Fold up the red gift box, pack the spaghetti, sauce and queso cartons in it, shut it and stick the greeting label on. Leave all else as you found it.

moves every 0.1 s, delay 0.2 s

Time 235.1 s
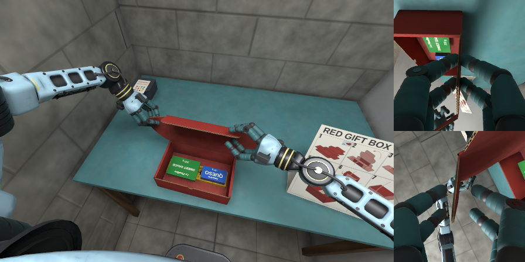C552 R532606326423520561487588455029t519477631i519523631m481522631r481475631e621584231 L462626358555582483527502596000t519506630i519494631m481493630r481505631e405553301 E513552

R539483491469502502500
R534493498467504499500
R529505506466505495500
R526511511466507492500
R524515513466508490500
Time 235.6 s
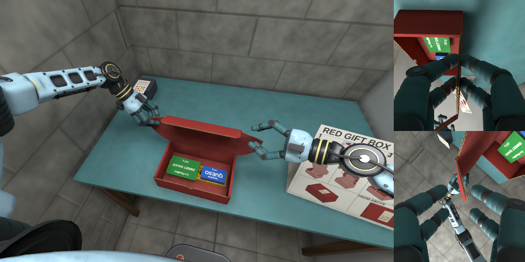C552 R547600321423537552482565426029t519477631i519523631m481522631r481477631e628568227 L462626358555582483527502596000t519506630i519494631m481493630r481505631e405553301 E513552

R523516514467508489500
R522517514467508488500
R519519514468507489500
R510527514471506490500
R500534513476505492500 Lt500480489i500535474m500532477
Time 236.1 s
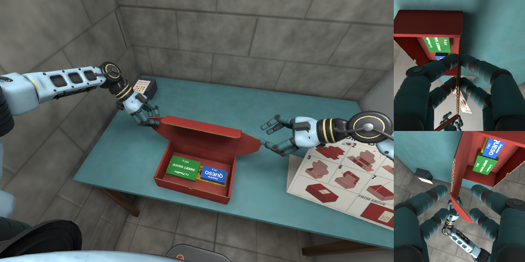C552 R558608327436570531478522405029t519477631i519523631m481522631r481477631e625566241 L462626358555582483527502596000t519506630i519494631m481493630r481505631e405553301 E513552

R491535510485503494500
R485531506
R484527503498501498500
R484523502
R489516501
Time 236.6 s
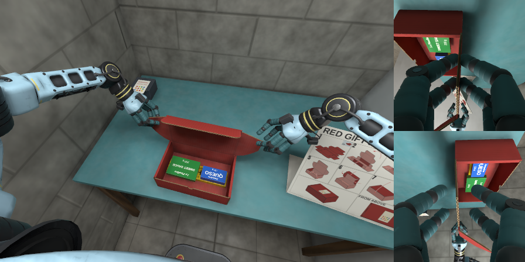C552 R558620331444582514474498404029t519477631i519523631m481522631r481477631e619569252 L462626358555582483527502596000t519506630i519494631m481493630r481505631e405553300 E513552

hold
hold
hold
hold
R500499500502500500500t500505500i500496500m500495500r500506500 L501498498502500500500
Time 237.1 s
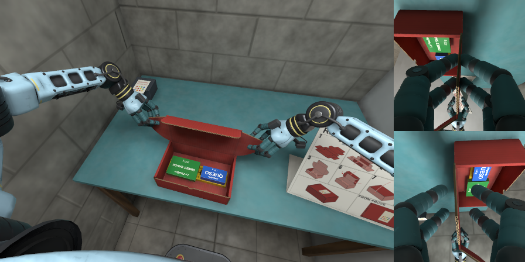C552 R554626332445582514473498404029t519477631i519523631m481522631r481477631e616572255 L462626358555582483527502596000t519506630i519494631m481493630r481505631e405553301 E513552

R501499501504499499500 L501498498504500499500
R501499502505499499500t500505500i500496500r500506500 L500498498505499499500
R502499502505499499500t500505500i500496500m500495500r500506500 L500498498505499498500
R502500501504499499500t500505500i500496500m500495500r500506500 L500498499504499499500
Rt500506500i500496500r500506500
Rt500506500i500496500m500495500r500506500
